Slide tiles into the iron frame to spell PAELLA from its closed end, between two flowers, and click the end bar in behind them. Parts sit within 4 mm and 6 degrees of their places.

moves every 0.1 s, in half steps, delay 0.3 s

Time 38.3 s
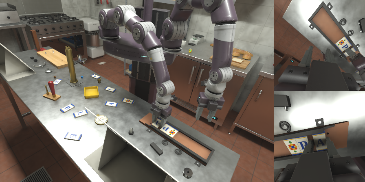C534 R539656406500600501425499566043e510547442 L585627389500600500401500512043e573507417

R496478501498498500500
R482458501498488500500
R461442502500474500517
R425446502502458500500
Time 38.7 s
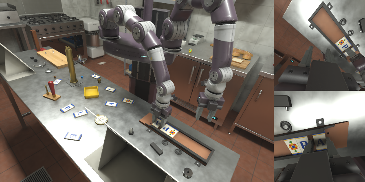C534 R539654406500600500425500566043e510545442 L585627389500600500401500512043e573507417

R391460501502446500500
R372474500500436500500
R370480500500428500500
R372484502502422500500
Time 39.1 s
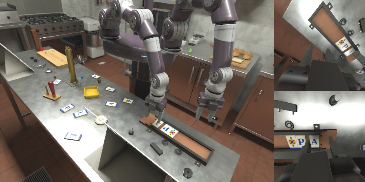C534 R528645406500600500412500548060e506534441 L585627389500600500401500512043e573507417

R372486500502418500500
R372490490500416500500
R372494479500414502500
R375500468500414502500
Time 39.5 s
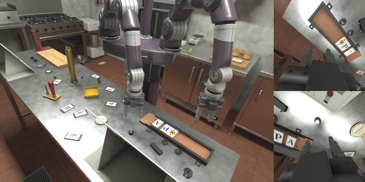C534 R501641405501600500400501497060e490524437 L585627389500600500401500512043e573507417

R377506460500416500500
R380510451500418500500
R383512445498422502500
R385514445498428502500
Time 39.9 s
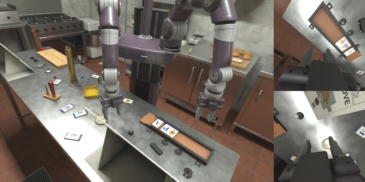C534 R475640399501600500420501439060e473522433 L585627389500600500401500512043e573507417

R389514446498436502500
R400512452500448502500
R415510460500460502500
R440506472498474500500
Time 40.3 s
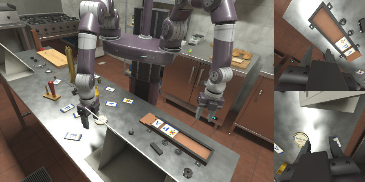C534 R448643386501600500468501405060e453531429 L585627389500600500401500512043e573507417

R464502484498486500500
R483500495
R494498499498498502500
hold
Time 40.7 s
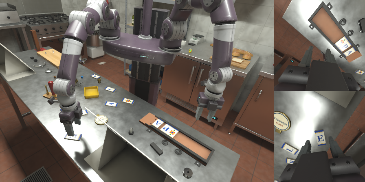C534 R436645380501600501488501401060e446538428 L585627389500600500401500512043e573507417

R500500502
R498502502500500500494
R495508503
R495518505
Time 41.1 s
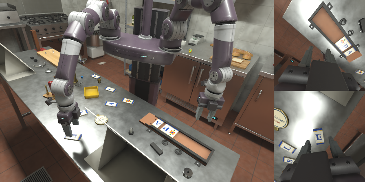C534 R434645380500600500490500401060e445539428 L585627389500600500401500512043e573507417

R493534505500502500500
R493546505
R493546505
R495538503
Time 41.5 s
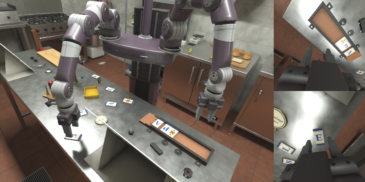C534 R434648380500600500490500401054e445541428 L585627389500600500401500512043e573507417

R497526504
R499514504
R500504502
hold
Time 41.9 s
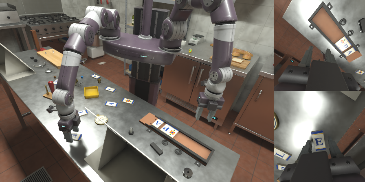C534 R433657380500600501489501401054e444550427 L585627389500600500401500512043e573507417

hold
hold
R499498504498500500475
hold
hold
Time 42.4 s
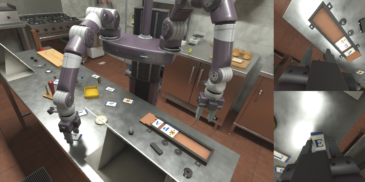C534 R433659380500600500489501401054e444552427 L585627389500600500401500512043e573507417

hold
R498494502
R498486502
R503466507500508500504
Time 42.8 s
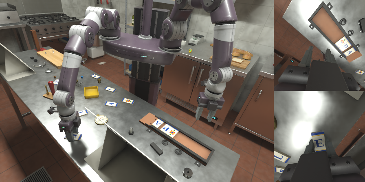C534 R433659380500600500489500401036e444552427 L585627389500600500401500512043e573507417

R512438514500520500500
R531428531502542500500
R560440556502570500500
R577460573502590500500
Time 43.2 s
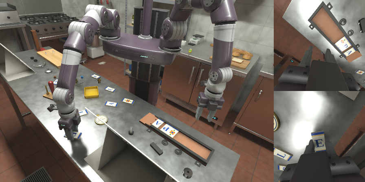C534 R433654381500600499485499401036e444548427 L585627389500600500401500512043e573507417

R579474573502598500500
R579484565502600500500
R580488557502600498500
R584488546500600498500
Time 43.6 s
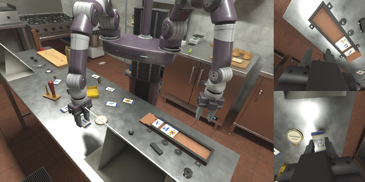C534 R448643394499600499431499428036e453527431 L585627389500600500401500512043e573507417

R589488537500600500500
R595488525500600500500
R603488516500600500500
R604488510500590498500
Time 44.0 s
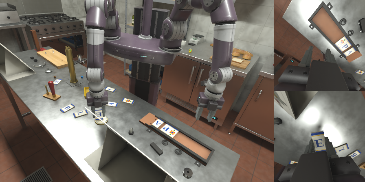C534 R463641402499600499401499483036e462522433 L585627389500600500401500512043e573507417

R596488505500574498500
R576490504500554498500
R550494504500534498500
R528496504500518498500
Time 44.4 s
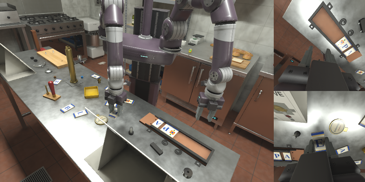C534 R487638405499600500415499553036e479520436 L585627389500600500401500512043e573507417

R512498504
hold
hold
hold
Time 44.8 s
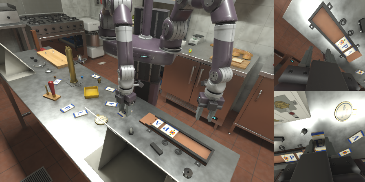C534 R494638405500600500425500566036e484520437 L585627389500600500401500512043e573507417

B497503500
B488510500
B476520500
B465529500
B459534500
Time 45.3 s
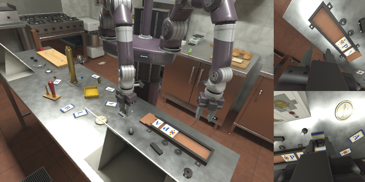C534 R495638405501600500425500566036e486520438 L586627389501600500401501512043e575507419

B459534500
B465529500
B475521500
B488510500
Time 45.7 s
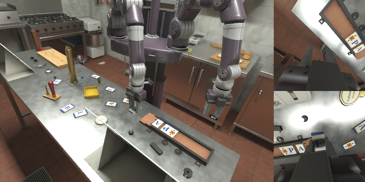C534 R509638414500600500425500566036e499519446 L600626398500600500401500512043e588507426

hold
hold
hold
hold
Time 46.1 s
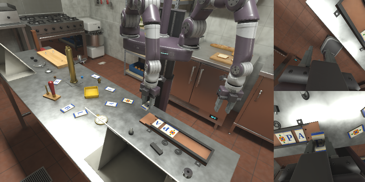C534 R523637421500600500425500566036e511520452 L614627405500600500401500512043e600507433

hold
hold
hold
hold
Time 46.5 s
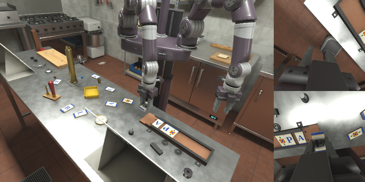C534 R521638420500600501425500566036e511520452 L612627404501600500401500512043e600507433

hold
hold
R504506501
R509516497
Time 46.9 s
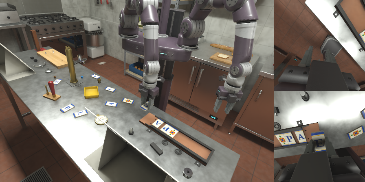C534 R522638420500600500425500566036e511520452 L613627404500600500401500512043e600507433

R511532492
R514544490
R512550490
R509548491
